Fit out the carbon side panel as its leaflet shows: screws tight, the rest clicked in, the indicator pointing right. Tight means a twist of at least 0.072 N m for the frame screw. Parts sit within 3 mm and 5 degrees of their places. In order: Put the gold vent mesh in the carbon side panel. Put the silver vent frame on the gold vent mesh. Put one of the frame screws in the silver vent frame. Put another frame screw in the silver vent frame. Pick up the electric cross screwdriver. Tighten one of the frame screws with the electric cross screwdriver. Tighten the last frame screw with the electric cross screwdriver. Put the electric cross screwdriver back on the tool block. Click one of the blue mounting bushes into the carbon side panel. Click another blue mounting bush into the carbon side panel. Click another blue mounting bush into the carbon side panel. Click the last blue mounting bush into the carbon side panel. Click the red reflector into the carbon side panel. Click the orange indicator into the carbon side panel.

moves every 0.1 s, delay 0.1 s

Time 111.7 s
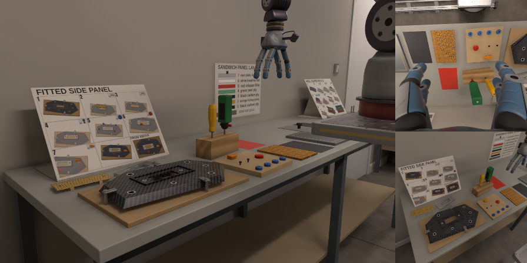C511 R566501534501600499428500430126t518426647i518574647m482574647r482426647e594377468

hold
R499503501
R497510503e495508504
R497518503e492514505
R498523502e492517504
R503518497e495514500
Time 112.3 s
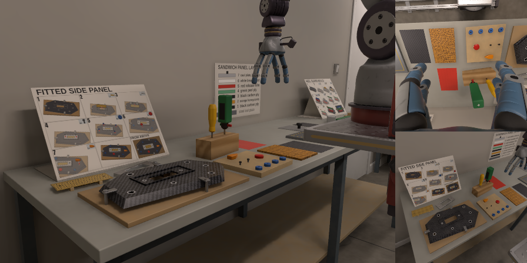C511 R565508535500600499428500430126t518426647i518574647m482574647r482426647e592382470

R503513497e498510498
R503506497
hold
hold
hold
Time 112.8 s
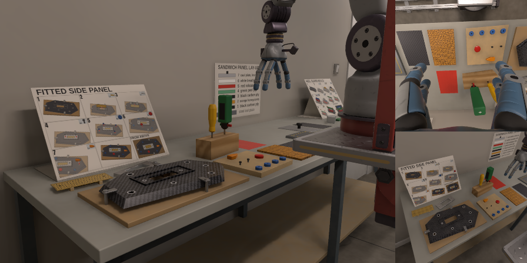C511 R566511534500600499428500430126t518426647i518574647m482574647r482426647e591384469

hold
R489503494500501500500t500503500i500498500m500498500r500502500
R477506488500504500500t500506500i500494500m500494500r500506500
R466510482500508500500t500509500i500491500m500491500r500509500
R459512478500512500500t500510500i500490500m500490500r500510500
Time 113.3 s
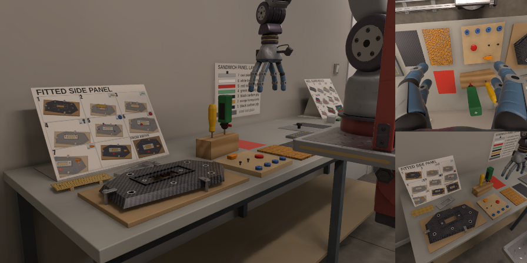C511 R558513530501600499424500435119t518432647i518567647m482567647r482432647e588385469

R453514475500514500500t500509500i500490500m500490500r500510500
R452514474500515501500t500507500i500489500m500489500r500511500
R451514474500515501500t500505500i500489500m500489500r500511500
R451514474499516501500t500505500i500489500m500489500r500511500
R450514474500516501500t500506500i500490500m500490500r500511500
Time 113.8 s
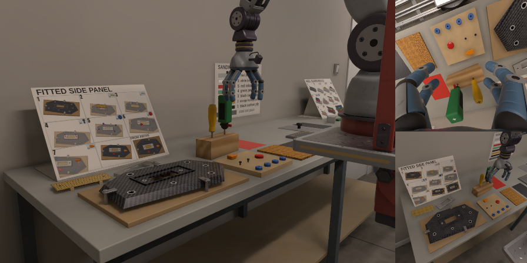C511 R532521516501600500409501458091t518444647i518551647m482551647r482449647e574388469

R451514474500516501500t500507500i500489500m500489500r500511500
R450514474500515501500t500508500i500496500m500496500r500504500
R451514474499515501500t500509500i500496500m500496500r500504500
R451514473499516501500t500509500i500498500m500498500
R451514474500516501500i500484498m500484498r500516498
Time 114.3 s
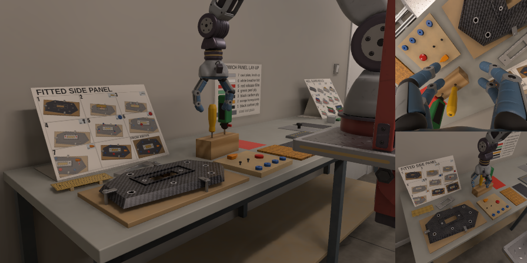C511 R506528503501600500401501485069t518457647i518542647m482542647r482458647e558394467

R451514474500516501500t500498500i500499500m500499500r500501500
R451514474499515501500t500499500i500502500m500502500r500498500
R451514474499515501500t500502499i500505500m500505500r500495500
R451514474500516500500t500503500i500503500m500503500r500497500
R451514474500516500500
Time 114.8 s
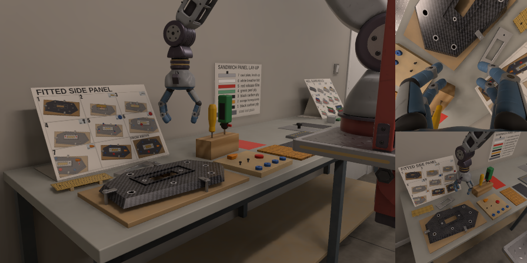C511 R481536489501600500401501514064t518460646i518539647m482539647r482461647e540405463

R450515474500515501500
R451514473500515501500
R451514473500516501500
R451514474500516501500
R451514474499515501500
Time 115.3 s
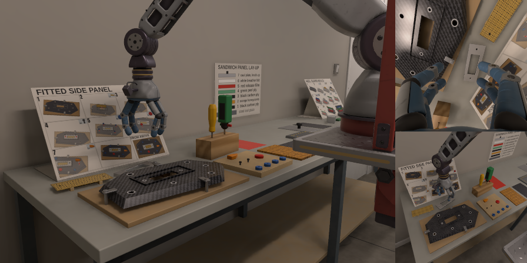C511 R454543475501600500409501541064t518460647i518540647m482540647r482460647e524419456

R451514474499515501500
R451515474500515501500
R451516474500515501500
R452517475500516501500
R457520477500515500500
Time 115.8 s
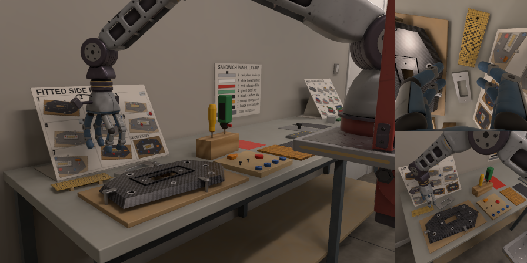C511 R429551462501600500424501565064t518460647i518540647m482540647r482460647e509441449

R463524480500513500500
R474525487500509501500
R486522492500505501500
R494513497500502501500
hold
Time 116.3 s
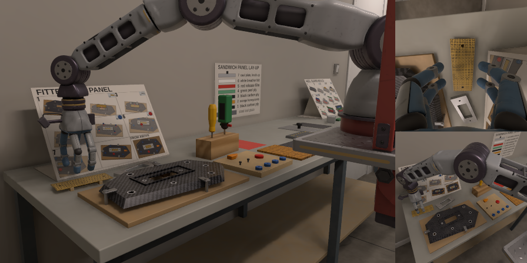C511 R417562455501600500434501576064t518460647i518540647m482540647r482460647e502461446

hold
hold
R502509504t500502500i500498500m500498500r500502500
R503518506t500501500
R503521505t500511498i500484498m500484498r500516498
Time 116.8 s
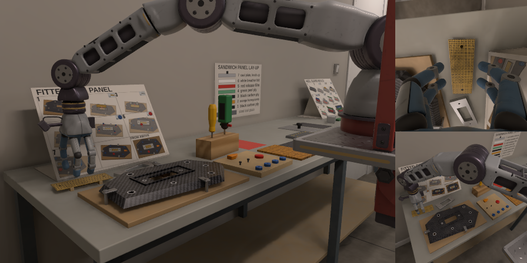C511 R417566457501600500434500575062t518461647i518539647m482539647r482461647e502462446

R501516502t500501500i500499500m500499500r500501500
R500512501t500505499i500493499m500493499r500506499
R500510501t500497501i500505501m500505501r500495501
hold
hold
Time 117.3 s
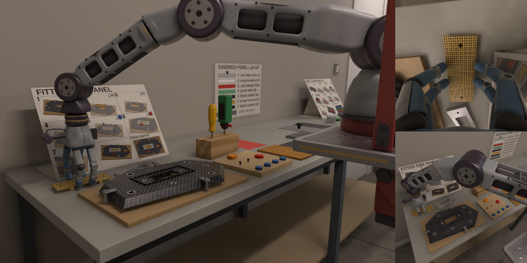C511 R418572457500600500434500575054t518464647i518535647m482535647r482465647e501466447

Rt500499500i500502500m500502500r500498500
hold
Rt500502500i500498500m500498500r500502500
Rt500505500i500495500m500495500r500505500
Rt500505500
Rt500501500i500499500m500499500r500501500
Rt500505499i500493499m500493499r500507499
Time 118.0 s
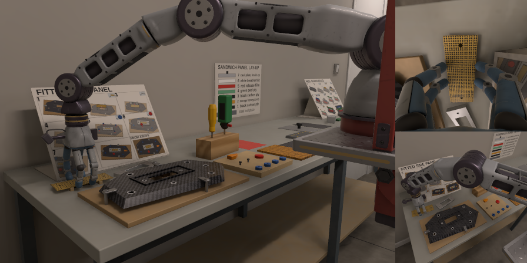C511 R418572457500600500434500575052t518466647i518534647m482534647r482466647e501466447

Rt500506498i500491498m500491498r500509498
Rt500507498i500490498m500490498r500510498
hold
Rt500505500i500492499m500492499r500509499
R501498499t500505499i500490498m500491498r500511498
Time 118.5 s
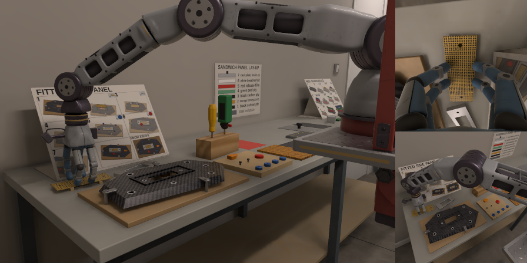C511 R418571457500600500434500575040t518473645i518529646m482529646r482470646e501466447

R501492499t500506499i500489498m500489498r500512498
R501481500t500507498i500488497m500488497r500514497
R503472500t500508498i500487497m500487497r500515497
R514465498t500509498i500485496m500485496r500516496
R528465495500499500500r500517496
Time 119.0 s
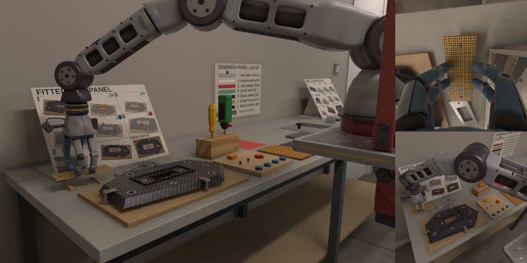C511 R420561457500600500434500575040t518473646i518529646m482529646r482470646e504455447

R542473493500498500500
R551485492500498500500
R556493491
R556497490500498499500
R556500491
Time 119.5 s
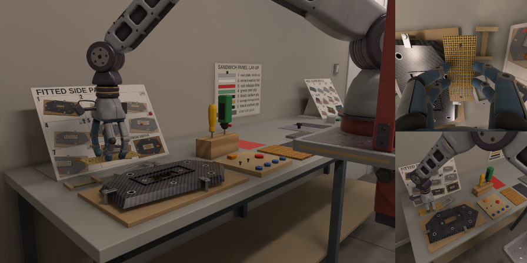C511 R446552452499600500432499573040t518473646i518529646m482529646r482470646e516426444

R556501491500498499500
R553502491
R547504492500498499500
R536508494
R525509496
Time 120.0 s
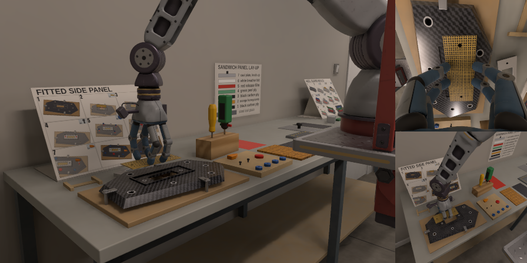C511 R471554448500600500430500571040t518473646i518529646m482529646r482470646e525414442

R513507498
hold
hold
hold
R501507503
R502513506
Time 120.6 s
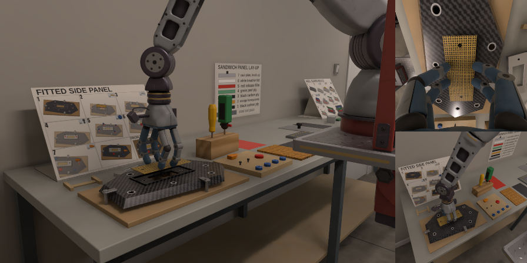C511 R475556448500600500430500571040t518473646i518529646m482529646r482470646e525414443

R502514505
R501509502
R500507500
R500506500
hold
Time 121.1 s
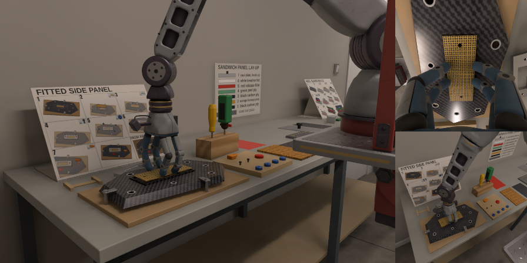C511 R475562449500600500430500571040t518473646i518529646m482529646r482470646e522417444

R500501500
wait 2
R500501500r500516496
Rt500503499i500492498m500492498r500510498
Rt500492500i500505500m500505500r500497500
R500500500t500485501i500514501m500514501r500488501
R500498500t500484501i500516501m500516501r500486500
R500497500t500486501i500516501m500517501r500484500
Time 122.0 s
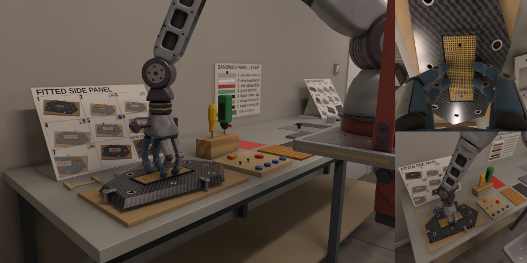C511 R475562449500600500430500571055t518463647i518535647m482534646r482468646e523417444

R500494500t500496500i500506500m500507500r500488500
R499490501m500501500r500497500
R497486505500499500500i500499500r500501500
R493484511500497499500r500503500
R484486522500495500500
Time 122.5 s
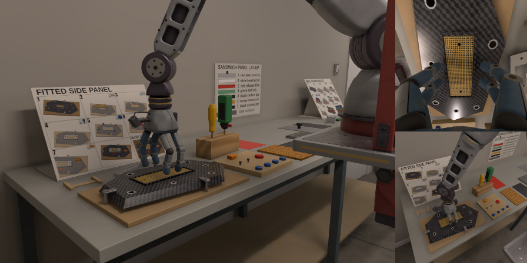C511 R475557451500600500429500570072t518456647i518544647m482544647r482455647e525414445

R477491533500493500500
R473496540500492500500
R471498542500492500500
R471502543500491500500
R471505543500491501500
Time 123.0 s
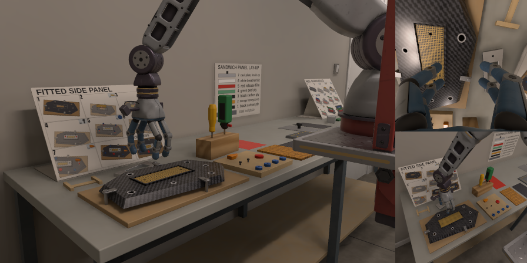C511 R462554469501600500420501560071t518456647i518544647m482544647r482456647e522421456

R474511538500492501500
R478516532501493501500
R485520521501495500500
R492519511501497500500
R497512504
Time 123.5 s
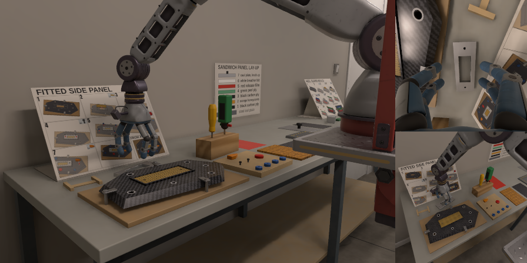C511 R451561485501600500413501550071t518456647i518544647m482544647r482456647e516435464

hold
hold
hold
R501510503t500503500i500497500m500497500r500503500
R502519507t500504500i500496500m500496500r500504500
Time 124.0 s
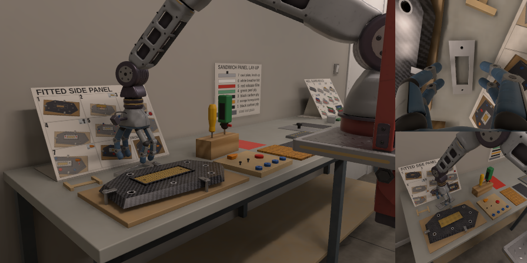C511 R450564486500600500413500549070t518457647i518543647m482544647r482457647e515436464

R502522507t500501500i500499500m500499500r500501500
R500517503t500505499i500493499m500494499r500507499
R500514501t500501500i500499500m500499500r500501500
R500510500t500503500i500495500m500495500r500505500
R500505500t500499500i500501500m500501500r500499500
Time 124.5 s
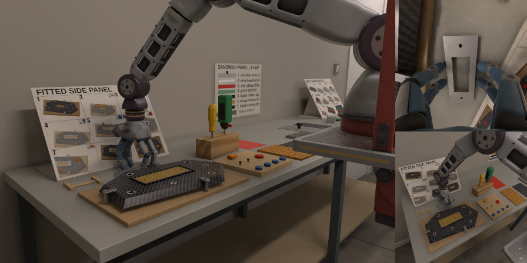C511 R451573488500600500413500549061t518461647i518538647m482539647r482462646e513442466

Ri500501500r500499500
Rm500501500r500498500
hold
Rt500502500i500498500m500498500r500501500
Rt500505500i500495500m500495500r500505500
hold
Rt500505500i500495500m500495500
Rt500500501i500499500m500499500r500500501
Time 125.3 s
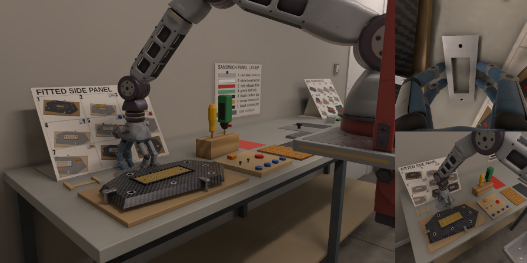C511 R451573488501600500413500549054t518465647i518535647m482535647r482465646e513443466

Rt500504499i500493499m500493499r500507499
Rt500510498i500485497m500485497r500515497
Rt500514497i500480496m500480496r500520496
Rm500481496
Ri500481496
R500499500
R500495500
R500489500
R500479500500501501500
R501469497500502500500
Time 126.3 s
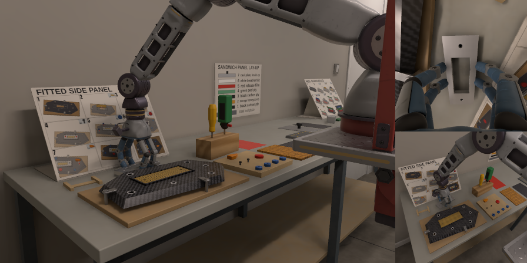C511 R451569488500600500413500550052t518466646i518534646m482534646r482466646e514439466

R507461488500504500500
R515461476500507500500
R522470464500508500500
R527482456499508499500
R529492452499509499500
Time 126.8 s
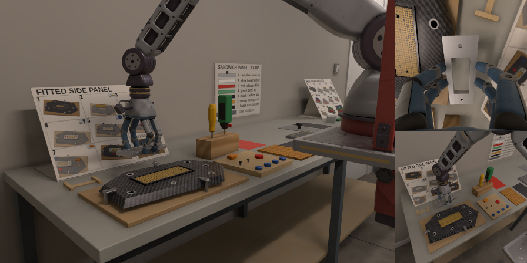C511 R459553474500600500420500559052t518466646i518534646m482534646r482466646e522421457

R530497451500509500500
R529502453500508500500
R526504458499507500500
R519507468499505499500
R514509477500503499500
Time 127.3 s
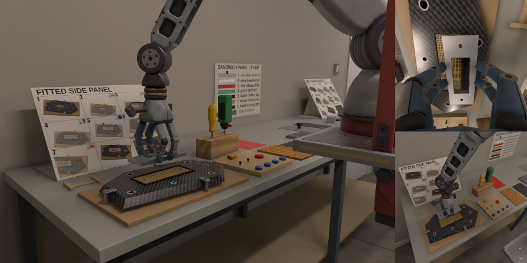C511 R473554451500600500428500570052t518466646i518534646m482534646r482466646e526413444

R507506488
hold
R500500501499500500500
hold
hold
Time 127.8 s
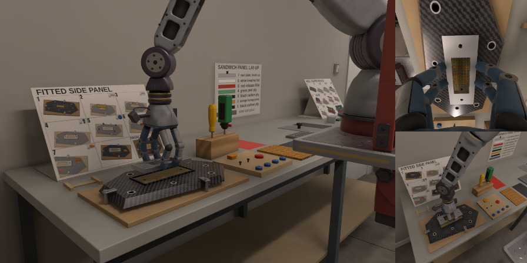C511 R475556449500600500429500571052t518466646i518534646m482534646r482466646e526414443

R501506501
R502512502
R501513501
R501509500
R500507500
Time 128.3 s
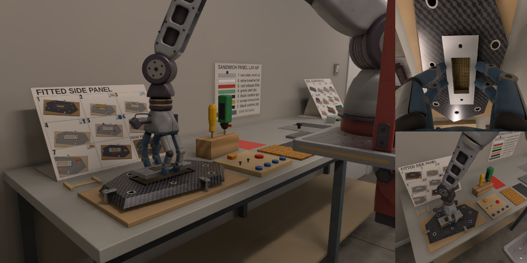C511 R476561449500600500429501571052t518466646i518534646m482534646r482466646e523416444

R500505500
R500503500
R500501500
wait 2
R500502500t500506499i500491499m500491499r500510499
Rt500501500i500500501m500500501r500501500
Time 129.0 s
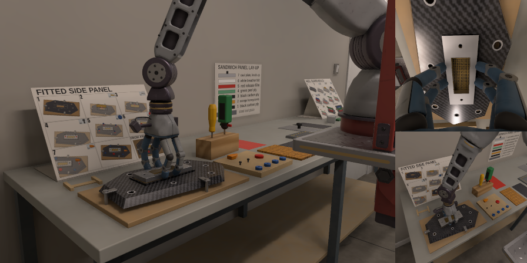C511 R476562449500600500429500571052t518466646i518534646m482534646r482465646e523417444

R500498500t500499500i500501500m500501500r500499500
R500493500
R500487500t500499500i500501500m500500499
R500484500t500498500i500502500m500502500r500498500
R500489500t500495500i500505500m500506500r500495500
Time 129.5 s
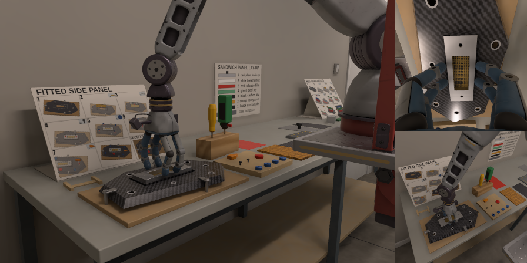C511 R476559449500600500429500571056t518464647i518536647m482535646r482464646e525414443

hold
R500500500
Ri500502500
Rt500499500r500499500
Rt500494501i500506501m500505501r500495501
Rt500484503i500516503m500516503r500484503
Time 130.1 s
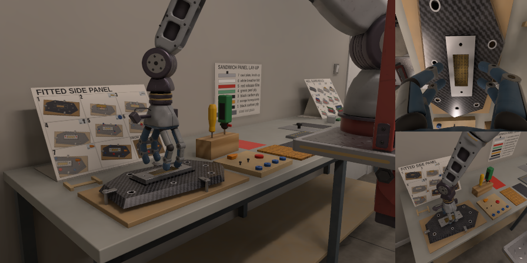C511 R476557449500600500429500571068t518458647i518542647m482542647r482458647e526414443

Rt500476501i500526501m500526501r500474501
Rt500474499i500527499m500527499r500473499
hold
Rt500491498i500509498m500509498r500491498
hold
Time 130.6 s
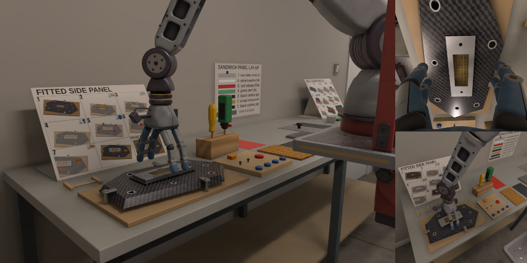C511 R476557449500600500429500571126t518427647i518573647m482573647r482427647e526414443

hold
R509500507t500505500i500498500m500498500r500501500
R517500514t500510500i500495500m500495500r500505500
R522500519t500512500i500492500m500492500r500508500
R522500519t500510500i500490500m500490500r500510500
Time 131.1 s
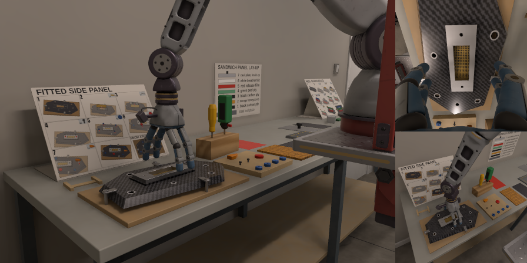C511 R481557454500600499429500571117t518436647i518569647m482568647r482432647e528412446

R523500519t500507500i500490500m500489500r500510500
R523501519t500505500i500490500m500489500r500510500
R523500519501499500500t500504500i500490500m500489500r500511500
R523500519t500504500i500490500m500489500r500511500
R524500518t500505500i500490500m500489500r500511500
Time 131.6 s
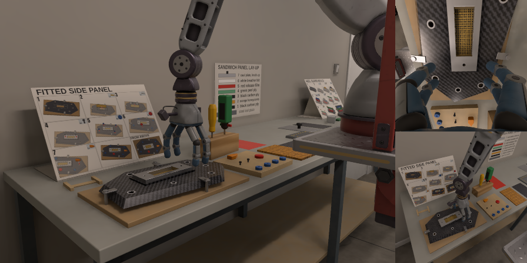C511 R493557464500600500429500570091t518445647i518553647m482551647r482448647e533408453

R523501519t500507500i500490498m500489495r500511497
R523501519t500508500i500489493m500489490r500511492
R523501519t500508498i500489489m500489486r500511487
R523500519t500508495i500490487m500490489r500510487
R523500519500499499500t500508492i500491490m500490493r500509491
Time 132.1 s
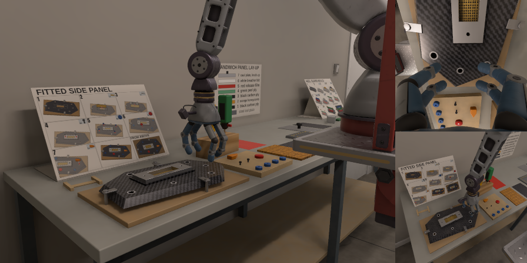C511 R506557473500600500429500570062t518457645i518535637m482533633r482466635e538406461

R523501519t500509489i500490494m500490497r500510496
R523501519t500509489i500490498m500491499r500510499
R524500519t500510492i500494499m500495500r500506500
R523500519t500508496i500495500m500495500r500505500
R523501519t500507499i500495500r500504500
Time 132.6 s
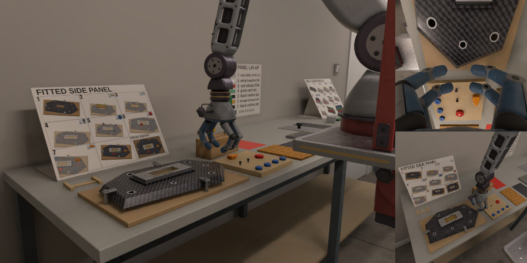C511 R518557483500600499428501569035t518472631i518523631m482522631r482478631e544404469

R523501519500499500500t500505500m500497500
R523500519t500506500
R523500519t500502499i500498499m500498499r500502499
R523501519501500500500t500503498i500495497m500494497r500506497
R524503519t500501500i500499500m500500499r500500499
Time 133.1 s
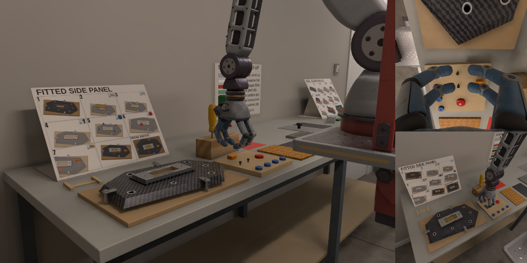C511 R530558493500600500427500569023t518479630i518518630m482518630r482483630e551404478

R523504519t500501500i500498500m500499500r500501500
R522506519t500502501i500502502m500503502r500497502
R521509518500499500500r500498501
R520513516
R515517512i500501500
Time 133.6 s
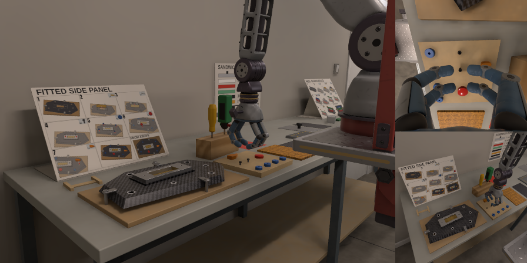C511 R542562503500600499427500568021t518481630i518518631m482519631r482481631e556406488

R510518508
R505512504
R502505501
hold
hold
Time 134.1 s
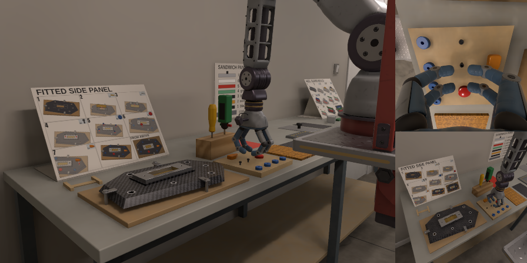C511 R544567505500600500427500568021t518481631i518519631m482519631r482481631e555411493

R499505501t500502500i500498500m500498500r500502500
R499510502t500502499i500497499m500497499r500503499
R500512501t500504498i500493497m500493497r500506497
R500508500t500500499i500499500m500499500r500501500
R500504500t500499501i500501501m500501501r500499501
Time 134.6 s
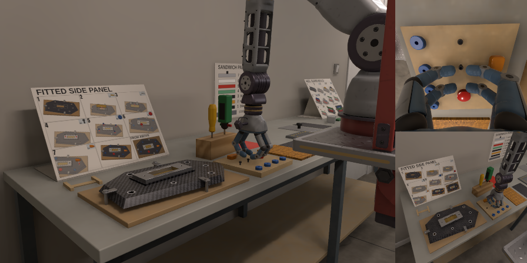C511 R544571505500600500427500568014t518484629i518514629m482514629r482485629e553414495

hold
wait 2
Rt500504500i500496500m500496500r500503500
Rt500505500i500495500m500495500r500505500
Rt500505500i500495500m500495500
Rt500504500i500495500m500495500r500505500
